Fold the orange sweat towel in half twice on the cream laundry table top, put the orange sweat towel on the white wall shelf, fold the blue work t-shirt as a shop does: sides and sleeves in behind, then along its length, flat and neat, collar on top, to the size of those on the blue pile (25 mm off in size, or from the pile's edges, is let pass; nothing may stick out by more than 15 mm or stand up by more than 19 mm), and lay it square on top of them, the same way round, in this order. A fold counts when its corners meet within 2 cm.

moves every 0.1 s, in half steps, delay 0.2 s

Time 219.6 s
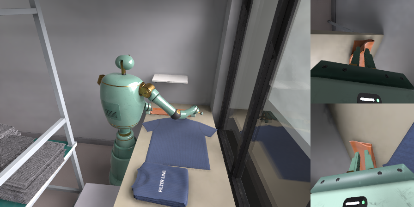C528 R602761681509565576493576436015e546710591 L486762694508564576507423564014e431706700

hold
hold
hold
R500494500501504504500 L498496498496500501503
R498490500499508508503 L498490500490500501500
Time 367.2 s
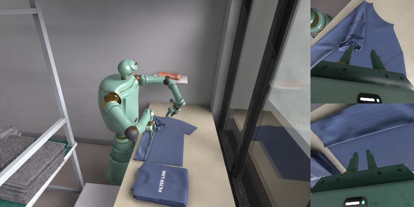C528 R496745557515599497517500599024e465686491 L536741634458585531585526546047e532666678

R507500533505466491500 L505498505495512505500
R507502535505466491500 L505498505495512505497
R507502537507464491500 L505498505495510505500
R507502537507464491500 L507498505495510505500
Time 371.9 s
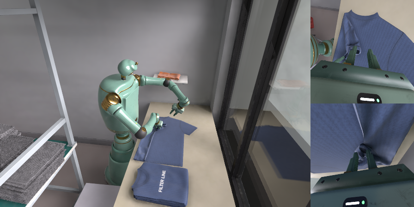C528 R509765616515587548405500530014e476709523 L544740639454583533587550496033e531670679

R500498498500500500495
hold
R500500500
hold
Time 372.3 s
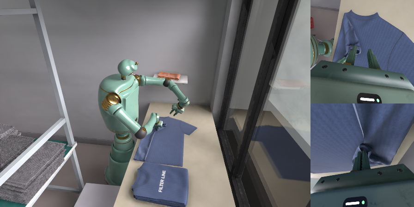C528 R509765616515587548405500530002e476708523 L544740639454583533587550496033e531670679

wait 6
R498494498
R497488496
R497482494
R495478493
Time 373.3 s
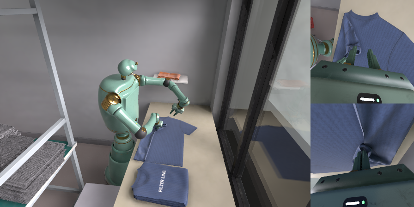C528 R509765616515587548405500530002e476708522 L544740639454583533587550496033e531670679

R494474489
R494472487502500498500
R492470487506500497500
R488470488506500499500
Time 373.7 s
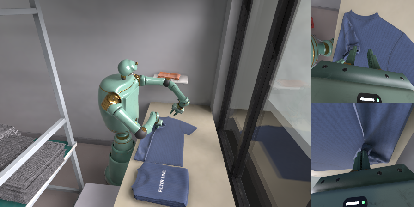C528 R509760614515586548405500530002e476706519 L544740639454583533587550496033e531670679

R486470488506500499500
R486472488506500499500
R486476490506500499500
R486480490504500499500
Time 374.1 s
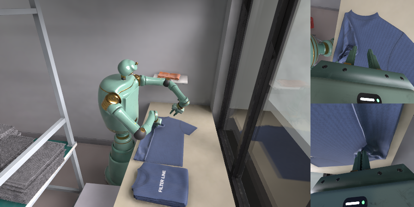C528 R506753611517584552405500530002e474704513 L544740639454583533587550496033e531670679

R489484494504500497500
R491488495
hold
hold
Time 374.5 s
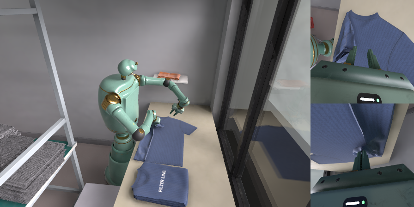C528 R504749609518582554405500531002e472703510 L544740639454583533587550496033e531670679

hold
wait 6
L496502499498504500500
L491504495496508501500
L484506490494512499500
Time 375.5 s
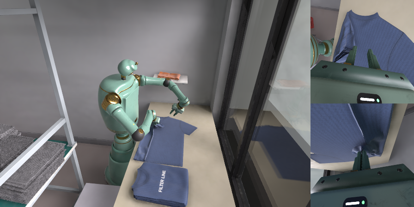C528 R503749609518582554405500530002e472703510 L544740639454583533587550496033e531671679

L478510489492516499500
L474512486492520499500
L471514484490524497500
L471514482488524498500
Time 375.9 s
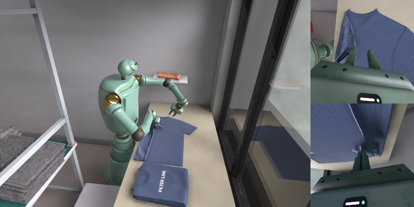C528 R503749609518582554405500530002e472703510 L540742637458584533586549484033e531673680

L471516484488524498497
L471516484488524498497
L469514484490524499500
L471514482490524499500
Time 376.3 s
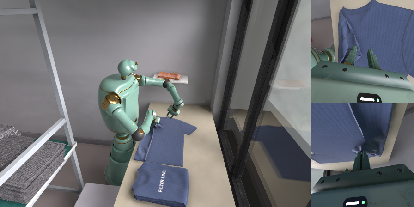C528 R503749609518582554405500530002e472703510 L534746634466588533582545464030e530676681

L471514482488524498500
L473514484488522498500
L478512487492520499500
L482508490494514499500
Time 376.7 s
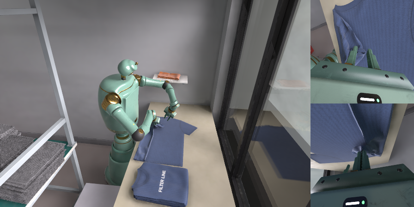C528 R503749609518582554405500530002e472703510 L528749630473591531574540446030e529680682

L487504492496510499500
hold
L498500498498502500500
hold
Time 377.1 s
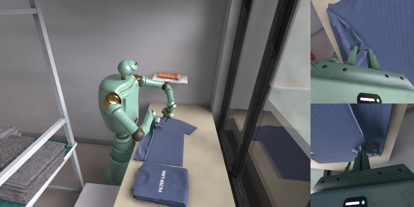C528 R503749609518582554405500530002e472703510 L525751628476593529569537438030e528682681

hold
L498504500
L496510499500500500503
L493516495
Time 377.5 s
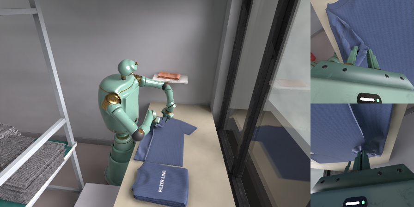C528 R503749609518582554405500530002e472703510 L525751628476593529568537437030e528682682

L491520495500500500503
L491526495
L491530495
L492532497
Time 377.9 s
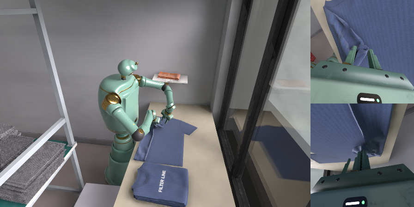C528 R503749609518582554405500530002e472703510 L523755627476593529568537437035e527685680

L494530499
L494528501
L494524501
L496518501
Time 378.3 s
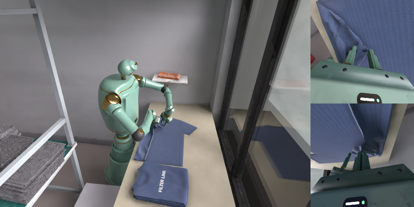C528 R503749609518582554405500530002e472703510 L522762626476593529568537437035e526690679

L498512500
hold
hold
hold
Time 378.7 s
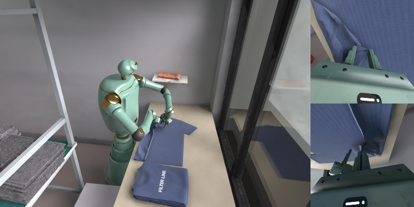C528 R503749609518582554405500530002e472703510 L521766626476593529568537437035e525692679

L498500500500500500490
L498500500500500500490
L500500500500500500490
L500498500500500500490
L498498500500500500490
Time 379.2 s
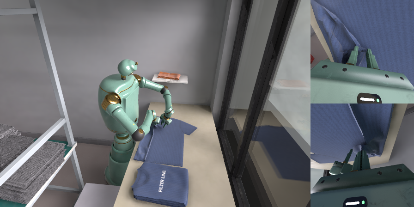C528 R503749609518582554405500530002e472703510 L521766626476593529568537437025e525692679

L498500500500500500493
L500500500500500500493
L500500500500500500495
hold
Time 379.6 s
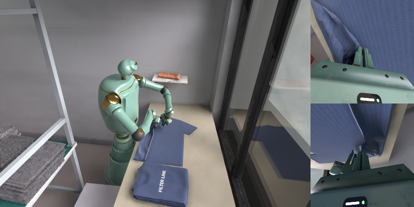C528 R503749609518582554405500530002e472703510 L521766626476593529568537437006e525692679

hold
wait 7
Le511476492
Le520454485
Le521446479
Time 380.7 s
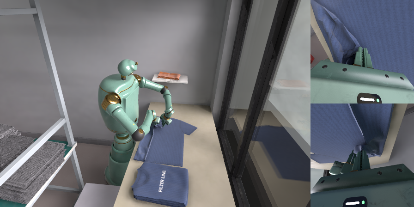C528 R503749609518582554405500530002e472703510 L521766626476593529568537437003e526690678

Le519446477
Le518446473
Le514450474
L500496500
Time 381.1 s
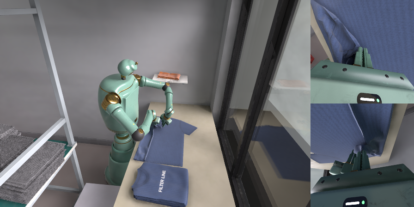C528 R503749609518582554405500530002e472703510 L521766626476593529568537437003e530678673

hold
hold
hold
hold
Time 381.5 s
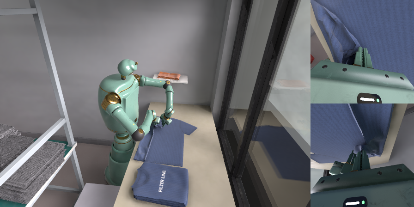C528 R503749609518582554405500530002e472703510 L521766626476593529568537437003e531675672

R498498498500500502500 L500494502
L499486504
R496496501503502504500 L499478508
R496494501503504506500 L497472510
R494494501503504506500 L496466511502498500500
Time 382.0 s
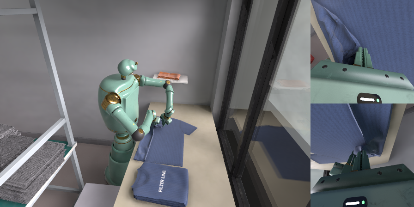C528 R503749609517582555405499531002e472703510 L521764627476593529568537437003e531673673

R492492501501504506500 L494462513502498502500
R490492501501504508500 L492460515505496503500
R490492503503502508500 L488460514509494505500
R490492503503502508500 L486460514511494504500
